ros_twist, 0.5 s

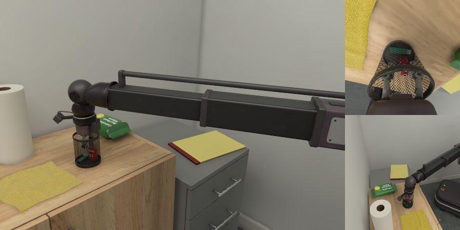R 353 908 165, 9 -2 -100, 98 -20 9, 32. Camera -459 676 601, 93 -4 -36, -3 -100 3

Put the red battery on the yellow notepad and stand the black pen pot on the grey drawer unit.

twist: {linear: {x: -0.003, y: -0.002, z: 0.000}, angular: {x: 0.00, y: 0.00, z: -0.29}}
gripper: {position: 0.032}
